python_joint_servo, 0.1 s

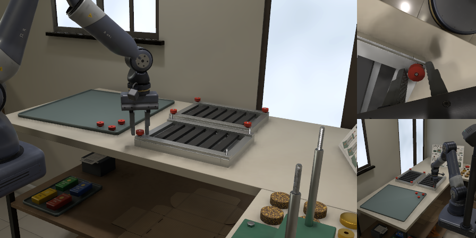R joints 38 36 96 0 48 103, 392 -258 49, -1 0 -100, -64 77 0, 32. Torso joints 511. Base. Camera -505 -889 445, 83 46 -31, 49 -87 1
arm.servo_j([0.657, 0.628, 1.670, -0.007, 0.846, 1.794])
arm.gripper.move(0.032)
torso.move(0.511)
base.move(0.000, 0.000, 0.000)

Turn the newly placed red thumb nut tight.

arm.servo_j([0.658, 0.628, 1.668, -0.008, 0.849, 1.308])
